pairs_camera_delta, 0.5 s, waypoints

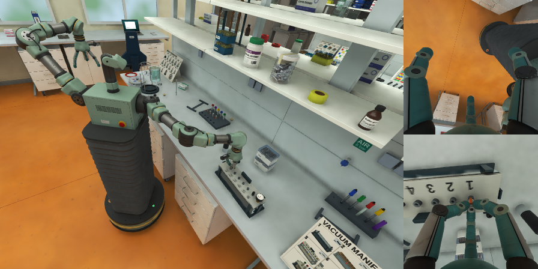R 193 194 1158, -5 72 69, 7 -69 72, 7, tips 0 -10 145, 12 6 146, -9 6 145. L -813 -504 1293, -11 76 64, 99 13 1, 142, tips 0 82 147, 71 -41 147, -71 -41 147. Base. Camera 1903, 11 -76 -64

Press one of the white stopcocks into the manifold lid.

R: position x=+0 y=+4 z=+4 grip=-7 thumb thumb_x=+2 thumb_y=+14 thumb_z=-8 index index_x=-24 index_y=-13 index_z=-17 middle middle_x=+18 middle_y=-9 middle_z=-11 | L: position x=+0 y=+0 z=+0 | base forward=+0 left=+0 turn_left=+0.0
